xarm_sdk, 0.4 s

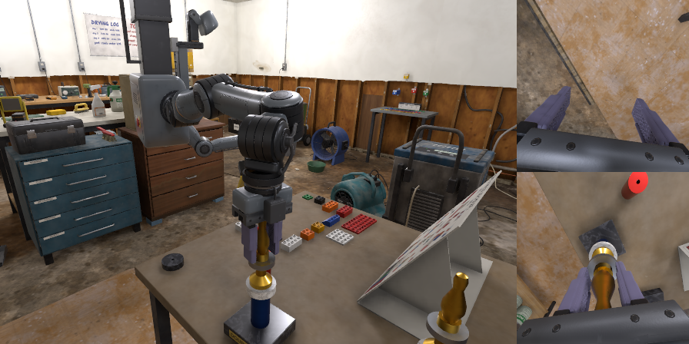R 4 -903 1002, 0 0 -100, 99 10 0, 39. L 607 205 724, 1 -1 -100, -71 -70 0, 94. Base. Camera -221 -1316 1323, 44 83 -34, 89 -46 1
right.set_servo_cartesian([4.5, -903.2, 1002.5, 179.9, -0.1, 95.8])
right.set_gripper_position(357)
left.set_servo_cartesian([607.1, 204.6, 724.4, -180.0, -0.5, -45.4])
left.set_gripper_position(850)
base.move(0.0, 0.0, 0.0)

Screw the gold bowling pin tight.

right.set_servo_cartesian([4.5, -903.2, 1002.5, 179.9, -0.1, 135.6])
left.set_servo_cartesian([607.1, 204.6, 724.3, -179.9, -0.5, -45.4])
